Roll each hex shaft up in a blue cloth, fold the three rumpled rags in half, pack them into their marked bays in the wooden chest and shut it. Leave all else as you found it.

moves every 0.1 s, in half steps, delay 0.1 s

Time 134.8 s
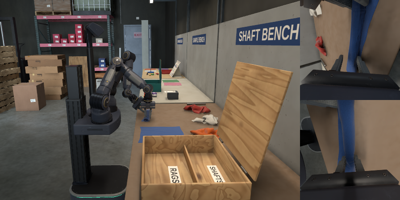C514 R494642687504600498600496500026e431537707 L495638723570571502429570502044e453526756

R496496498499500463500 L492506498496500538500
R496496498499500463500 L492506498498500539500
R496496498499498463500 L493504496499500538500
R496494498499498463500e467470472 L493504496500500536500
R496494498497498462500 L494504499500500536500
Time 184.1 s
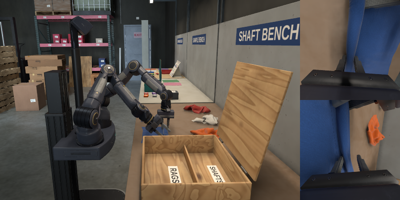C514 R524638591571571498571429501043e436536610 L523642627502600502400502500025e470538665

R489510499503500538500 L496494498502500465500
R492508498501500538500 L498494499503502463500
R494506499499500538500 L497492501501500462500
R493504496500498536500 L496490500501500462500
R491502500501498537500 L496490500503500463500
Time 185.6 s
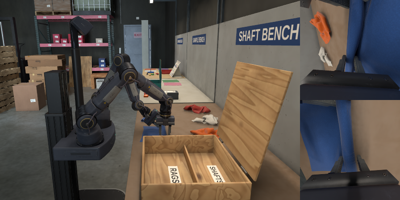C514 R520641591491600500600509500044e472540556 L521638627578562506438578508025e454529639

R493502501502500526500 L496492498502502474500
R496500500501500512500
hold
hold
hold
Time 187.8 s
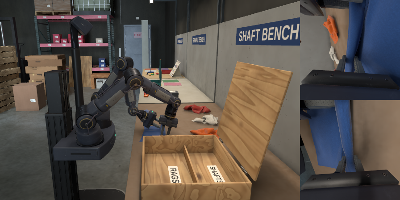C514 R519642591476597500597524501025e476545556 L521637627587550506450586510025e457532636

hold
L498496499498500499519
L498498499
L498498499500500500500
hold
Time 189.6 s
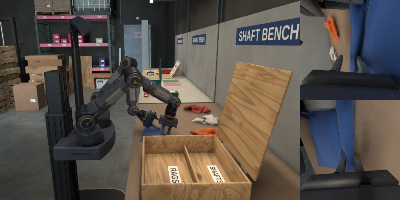C514 R519642591476597500597524499025e474543561 L521637627586550506450586510043e462532647

R496498500500498469500 L495504502488498532500
R496496500498498465500 L491504500487498534500
R496496500498498465500 L493504501489498535500
R496496500498500465500 L491504500493498537500
R496496500498500465500e457466523 L492504498495498536500e477486502
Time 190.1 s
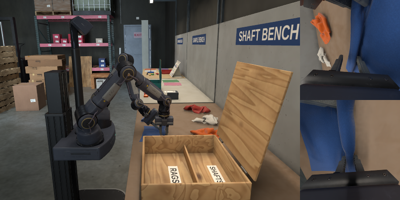C514 R519642591505600498600495500025e463532562 L520638627568573502427568501044e455526655

R496496500497500467500 L495502497497500532500e493494510
R496494500498498465500 L496502500499500533500
R497494501498498465500 L493504501498500535500
R496494500498498465500 L491506500499500538500
R496494500498498465500 L491506500500500536500
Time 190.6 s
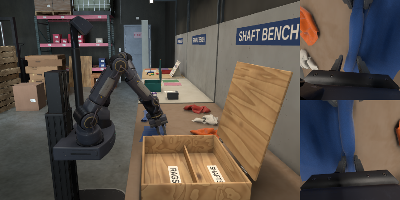C514 R518641591536593497593464501025e452526573 L519639627543590500410543499044e457527663

R496494500497498462500 L489506499501502537500
R494494499496498464500 L489506499500502536500
R494494499496498464500 L491506500500500536500
R496492500496498464500 L492504498500500536500
R496492500494498463500 L492502498500500536500
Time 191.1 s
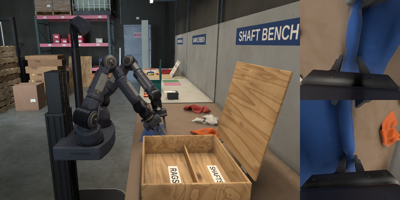C514 R517640591563577496578437504025e431536612 L517641627512599500401512500044e466535670

R498490499494498463500 L492502498500500536500
R498488499496498464500 L492504498500500536500
R496490498496496464500 L492504498500500536500
R496490498496498469500 L494502499499500529500
L496498498500500513500
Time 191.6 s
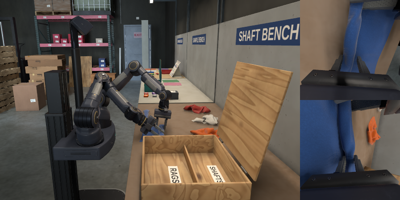C514 R517638592584553495554416509025e414568637 L515642627480598500402480500044e475545670

R498496499500500496500
L498500499
hold
hold
hold
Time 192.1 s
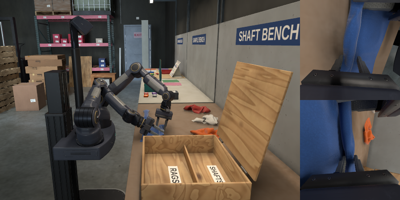C514 R517638592586550495550414510025e413570638 L515642627476597500403476500044e476546670

L498498499500500500460
L498498499500500500460
L498498499500500500460
hold
L499500497500500500460
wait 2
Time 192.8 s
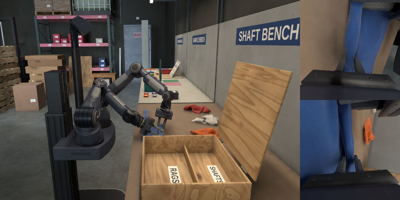C514 R517638592586550494550414510025e413570638 L515642627476597500403476500025e476546670

L496500498
hold
R496496498
hold
hold
hold
R498498499500500500500
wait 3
R498498499501500498523
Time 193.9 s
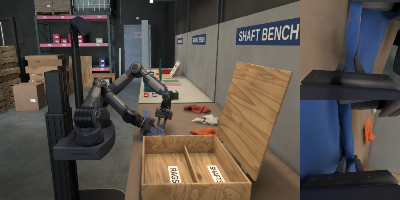C514 R517638591586550495551414510025e413569638 L515642627476597500403476500025e476546670

hold
hold
hold
hold
hold
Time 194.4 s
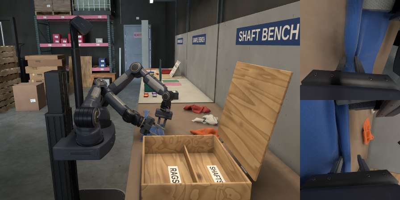C514 R517636592587549495549414509047e413570638 L515642627477597500403477499025e476546669

hold
L498498499500502500500
R496508498498500504500
R495508497502500514500 L498498499501502489500
R493508496509502527500 L496498498501502476500
R493510496511502535500 L495498497501502467500
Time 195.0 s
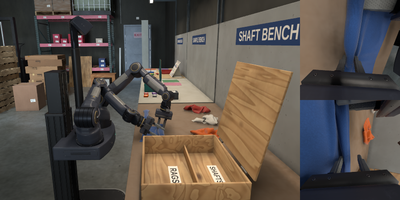C514 R517637592584554495554416508047e417559633 L515642627482598501402482499025e473543670

R492510498512502538500 L496498500502502465500
R492510498510502537500 L496498500502502465500
R489510499508500538500 L496496500502500465500
R489510499503500538500 L496496498502500465500
R490510497501500538500 L496494498501500462500
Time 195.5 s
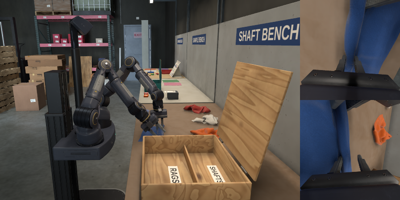C514 R515638592563578500578437500047e434529601 L514642627513599503401513500025e463532667

R495508497501500538500 L496492498501500462500
R495504497499500538500 L497492501503500463500
R493502496500500536500 L497492501503502463500
R491500500501498537500 L496490500503502463500
R491502500502498535500 L495490502505500464500
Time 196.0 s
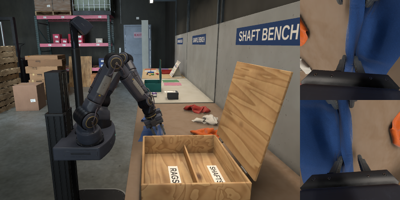C514 R514640591535594499594465500048e453525562 L514641627545589504411545502025e452524654

R493504501501500534500 L495492502504500466500
R493504501501500534500 L495492502504502466500
R495504502501500534500 L496490500503502463500
R493504501500500536500 L496488498503504463500
R493504501500500536500 L496488498503504463500
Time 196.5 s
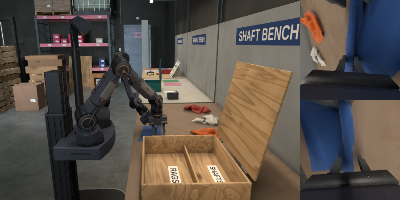C514 R513641591504600500600496500048e463532556 L513639627570571506429570506025e452525645

R493504501501500537500 L496488498505504464500
R493504501501500537500 L496490498504504466500
R494502499501500525500 L496492498502502474500
R496500500499500511500
hold
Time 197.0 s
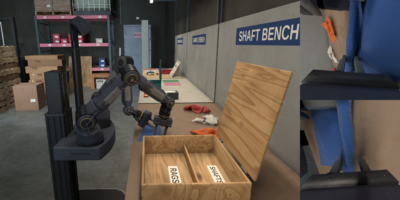C514 R511642591476597501597524500048e472540555 L512637627587549506450586510025e458531638

R499498502500500500500
hold
R500500500500500500460
R498500499500500500460
R498500499500500500460
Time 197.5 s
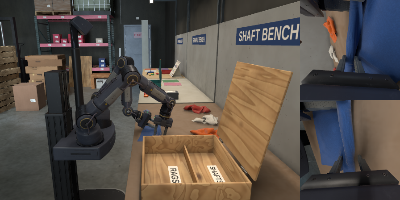C514 R511642592475597500597525500048e472540555 L512637627587549506450586510025e458531638

hold
hold
R498498499501500498466
hold
L497496501
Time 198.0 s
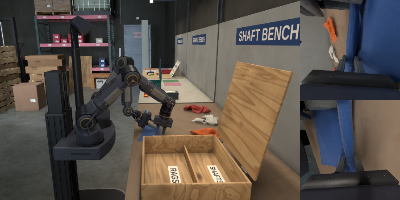C514 R511642591476597501597524501025e472540555 L513637627587549506450586510025e458531638

hold
hold
hold
hold
L497498501500500500523
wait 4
R496498503500498500500
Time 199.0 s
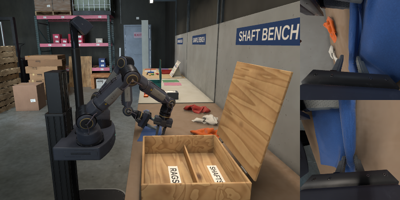C514 R511642591476597501597524499025e472540555 L513636627587549506451586510047e458531639

hold
hold
hold
Re498496517
Re493492532
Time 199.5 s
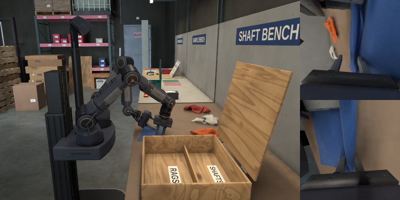C514 R511642591476597500597524499025e471540557 L512636627587549506451586510048e458531638

R497498501500498500500e490490537
Re490492537
R497498501500498496500e487488534 L499504502498500504500
R496498500499498484500e474476520 L497506501494498517500
R493498501498498472500 L495506502489498530500
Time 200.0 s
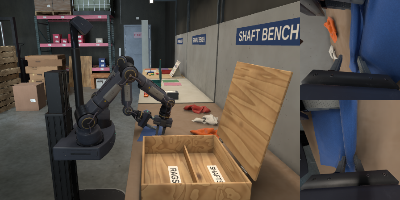C514 R511642591480598500598520499025e467536565 L513637627585553505447585508047e457529641

R493498501499498466500 L493506501488498537500
R493496501499498466500 L493506501490498537500
R496496500498498465500 L494506499491500536500e465478525
R496496498498498465500 L493506501493500535500
R496496500498500470500 L494504499495500531500
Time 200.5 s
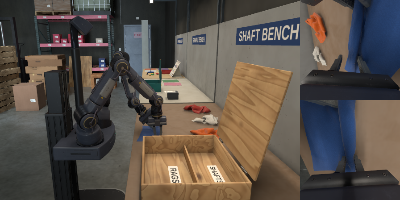C514 R510642591511599498599489501025e456527567 L511638628564577501423564501048e448523650

R496496500498500474500 L495502497498500526500e482492486
R497494501498500477500 L496502498499500524500
R498494499498500472500 L496502498500500527500
R497494501499498468500 L494504499501500530500
R495494502497498467500 L490506502501500534500
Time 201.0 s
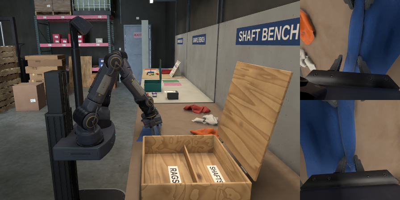C514 R510642591536593497593464501025e446523576 L511639627543590500410543500048e449523655

R495492502497498467500 L491506500500500536500
R496492500496498464500 L491504500500502536500
R494492499497498462500 L489504499500502536500
R494492499497498462500 L491504500500500536500
R496490498495498461500 L494504499500500536500
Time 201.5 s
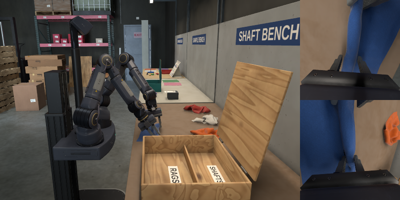C514 R509640591563578495578437504025e427531608 L509640627513599500401513500048e459529667

R498490499494498463500 L494504499500500536500
R496490500496496464500 L492504498500500536500
R496490500496496464500 L492504498500500536500
R496488498495498466500 L495502497500500522500
R496490498497498476500
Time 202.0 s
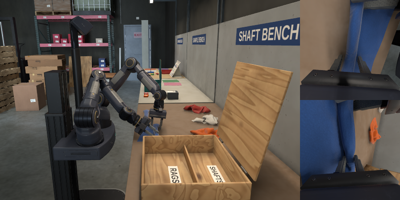C514 R508638592584554494554416509025e409560634 L508642627484599500401484500048e469538668

hold
L498498499500500500500
hold
L498500499500500500460
L498500499500500500460
L498498499500500500460
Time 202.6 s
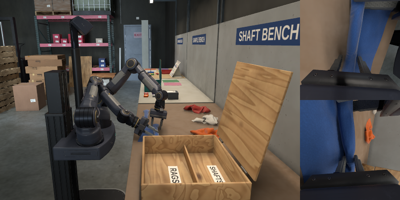C514 R508637591586550495550414510025e407565636 L508642627483599500401483500048e469538668

hold
L499498497501500498465
hold
hold
hold
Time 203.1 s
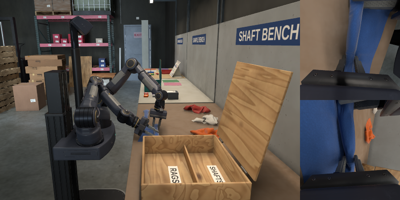C514 R508637591586550494550414509025e407565636 L507641627483599500401483501026e469538668

hold
hold
R498498499500500500500
hold
hold
hold
R496498498500500500523
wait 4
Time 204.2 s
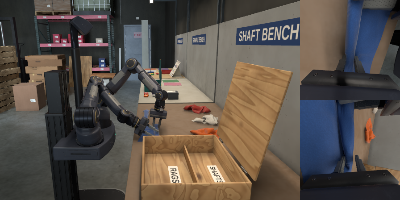C514 R509637591587550494550414509044e407564636 L508642627483599500401483499026e469538668

hold
hold
hold
hold
R496508498502500510500 L496498500498502495500
R494508499506500523500 L494498499499502484500
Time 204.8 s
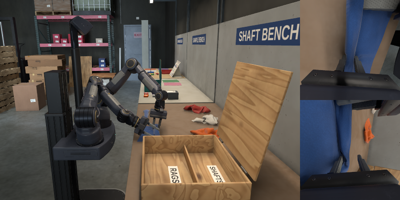C514 R508636591587550494550414509047e408562635 L508642627484599500401484499026e468537668

R491510500510500534500 L492498498501502476500
R492510498512502538500 L490498497502502474500
R492508498512502538500 L492498498503500472500
R492508498508502538500 L494498499504500471500
R492508498505500539500 L496498500503500468500
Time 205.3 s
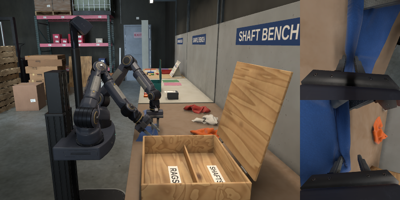C514 R507638592569572499572431501048e424532610 L506642627506600501400506500026e460530666

R492508498502500539500 L496496500502500465500
R492508498501500537500 L496494500503500463500
R492504498500500536500 L497494501503500463500
R492502498500500536500 L498492499503500463500
R496500500501500534500 L498492499503500463500
